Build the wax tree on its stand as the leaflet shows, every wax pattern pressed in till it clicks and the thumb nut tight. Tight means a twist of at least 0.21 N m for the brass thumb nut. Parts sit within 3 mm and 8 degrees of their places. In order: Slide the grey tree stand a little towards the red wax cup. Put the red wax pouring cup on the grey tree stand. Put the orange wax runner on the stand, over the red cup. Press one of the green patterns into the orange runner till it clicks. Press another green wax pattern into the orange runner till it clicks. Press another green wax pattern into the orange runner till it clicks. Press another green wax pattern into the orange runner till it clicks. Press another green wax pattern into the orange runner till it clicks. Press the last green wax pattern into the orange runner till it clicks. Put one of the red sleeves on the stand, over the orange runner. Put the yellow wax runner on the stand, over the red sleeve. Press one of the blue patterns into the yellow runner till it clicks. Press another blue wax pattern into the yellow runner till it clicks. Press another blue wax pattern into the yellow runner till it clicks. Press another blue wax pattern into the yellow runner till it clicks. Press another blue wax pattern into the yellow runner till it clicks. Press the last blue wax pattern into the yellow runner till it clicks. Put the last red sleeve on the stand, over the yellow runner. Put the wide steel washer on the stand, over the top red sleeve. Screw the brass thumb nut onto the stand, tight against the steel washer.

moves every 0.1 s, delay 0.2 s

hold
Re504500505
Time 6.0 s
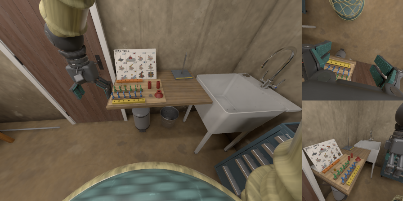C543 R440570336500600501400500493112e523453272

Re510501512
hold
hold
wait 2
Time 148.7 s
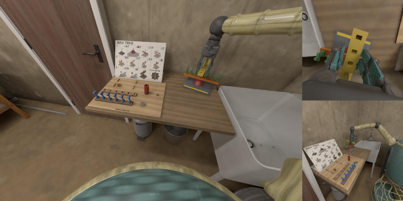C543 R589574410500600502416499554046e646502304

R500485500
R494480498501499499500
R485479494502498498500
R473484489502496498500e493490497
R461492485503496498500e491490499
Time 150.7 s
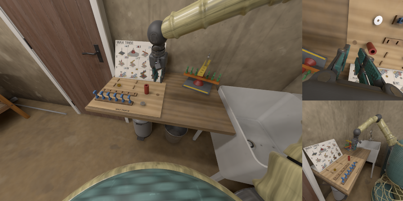C543 R508575379507598521406500533026e602475313

R452511483504496500500e458491507
R452512483504495499500e457492506
R452514482504494499500e454494505
R457515484504495500500e457495503
R463515487504495500500e462496502
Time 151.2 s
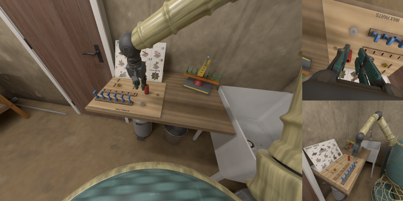C543 R482582369508596528403500525026e577470316

R472512490504496500500e470498501
R482508494503497500500e482499500
R491504496e492499500
hold
hold
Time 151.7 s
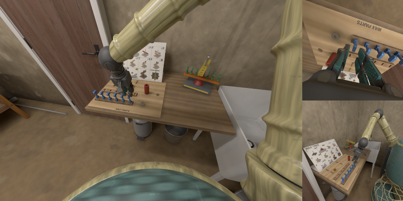C543 R469587364506594534402500519026e563469316

hold
R500507502
R501515503
R501518504
R500516503
R500511502e498505507
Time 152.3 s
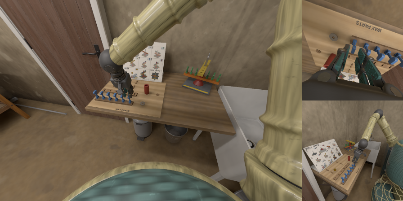C543 R469592365506594534402500519026e560470318

R500507501e501504506
R501504500e500501502
hold
hold
R500500500500500501474
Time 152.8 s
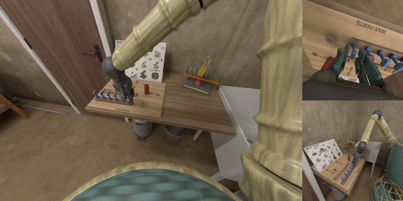C543 R469596366506594534402500519026e559472320

hold
R500500500500500500500
hold
hold
hold
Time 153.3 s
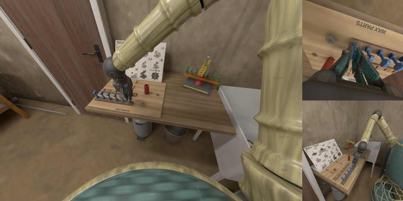C543 R469596366506594534402499519009e559472320

R500491500
R502482501500498500500
R513477506500495500500
R526476513500492500500e543502498
R537479520500490500500e555507500
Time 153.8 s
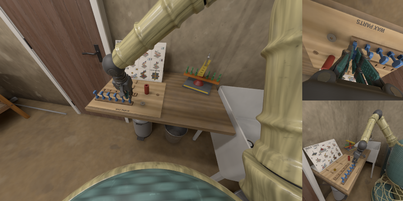C543 R470591367505594534401499516009e565470318

R543483523500490500500e557510499
R544485525500490499500e555512497
R545486525500491499500e552514495
R545487526500492500500e550515494
R545486527500492500500e548517494
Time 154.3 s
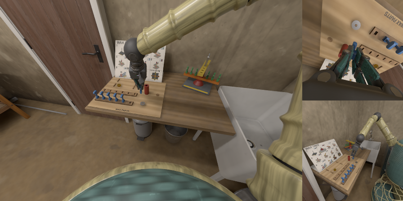C543 R491581378499594534400499498009e595476317

R545486527500493499500e545518494
R544488526500493499500e542519493
R543487527501493500500e539519492
R543487527501493500500e536519492
R544486528500494499500e532519493
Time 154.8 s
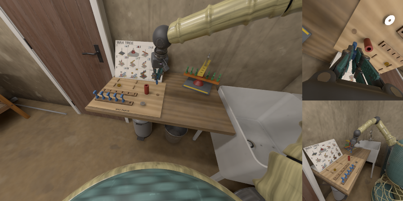C543 R516574393493594534401499483009e621487314

R544487528500494499500e529519493
R543487528501493500500e527519494
R543487528501493500500e524519495
R543488528500494499500e520518496
R543488528500494499500e518517497
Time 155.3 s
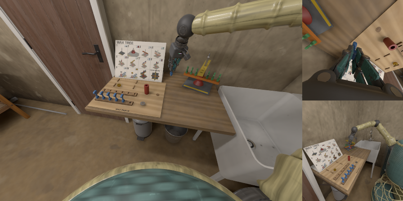C543 R541566409488594533405499470009e637498310

R543487528501493500500e516516498
R544487528501492500500e514516499
R544489527500492499500e511516501
R544489527500492499500e509514502
R545489526501491500500e508514503
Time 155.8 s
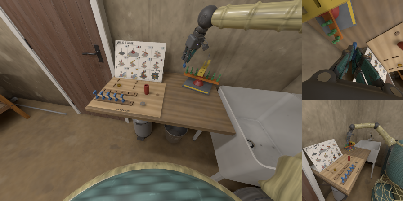C543 R565559425484594531410499457009e645507310

R546489523501489500500e508514503
R545492518501486499500e508516503
R543494513501484499500e508515502
R536498504501482500500e510515500
R527501495500482500500e511514497
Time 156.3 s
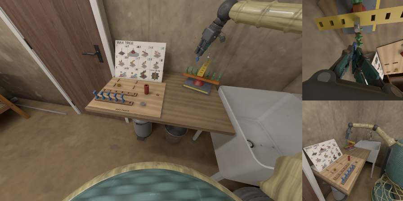C543 R590554437478594527422500438009e650516312

R518505489500484499500
R511505488500486499500
R506503490500490500500
R502502493500494500500
R500501496
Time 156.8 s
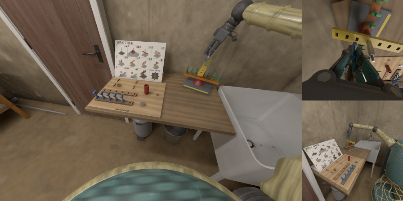C543 R602556434471594520444500417009e655522309

hold
hold
hold
hold
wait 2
R498499500
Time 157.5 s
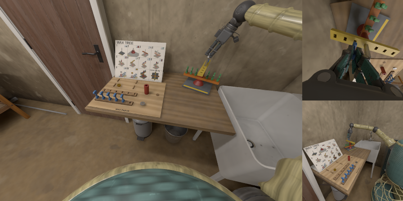C543 R603556433470594519447500415009e656522309

hold
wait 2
R499502500499500500500
R499505500
R499507500
R500508499
